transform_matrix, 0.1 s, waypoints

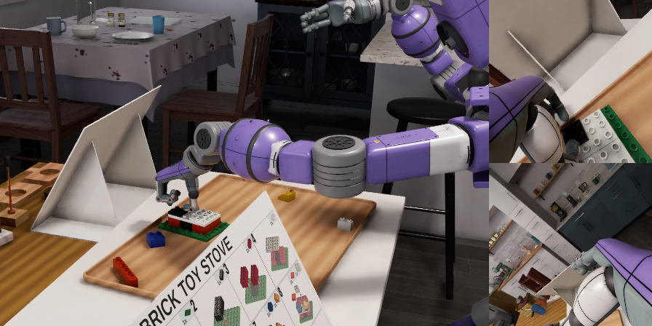R 496 -248 417, 28 94 -21, 94 -31 -12, 96, tips 15 -12 123, 21 106 124, 4 106 125, -13 107 122. L 721 186 46, 3 -3 -100, -96 28 -4, 17, tips 17 -25 106, 17 -70 107, 6 -43 74, -10 -40 66. Base. Camera 190 1570 680, 25 -91 -33, -96 -28 3
right matrix: 0.177 0.943 0.283 0.496 0.159 -0.311 0.937 -0.248 0.971 -0.120 -0.205 0.417; gripper: 0.096; thumb: 0.015 -0.012 0.123; index: 0.021 0.106 0.124; middle: 0.004 0.106 0.125; ring: -0.013 0.107 0.122
left matrix: -0.278 -0.960 0.030 0.721 -0.960 0.278 -0.025 0.186 0.016 -0.036 -0.999 0.046; gripper: 0.017; thumb: 0.017 -0.025 0.106; index: 0.017 -0.070 0.107; middle: 0.006 -0.043 0.074; ring: -0.010 -0.040 0.066
base: 0.000 0.000 0.000

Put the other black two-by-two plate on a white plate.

right matrix: 0.178 0.942 0.286 0.496 0.160 -0.314 0.936 -0.248 0.971 -0.121 -0.206 0.416
left matrix: -0.278 -0.960 0.030 0.720 -0.960 0.278 -0.025 0.186 0.015 -0.036 -0.999 0.059; thumb: 0.017 -0.024 0.106; middle: 0.006 -0.043 0.075
